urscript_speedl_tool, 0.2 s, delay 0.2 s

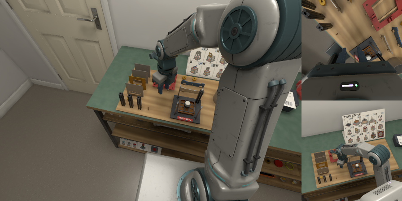R 62 546 458, 0 100 0, 74 0 68, 34. Camera 709, 0 81 58, 100 0 0

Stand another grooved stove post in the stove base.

speedl(in_tool([0.165, -0.128, 0.022, 0.02, 0.03, -0.98]), a=5)
rq_move(177)
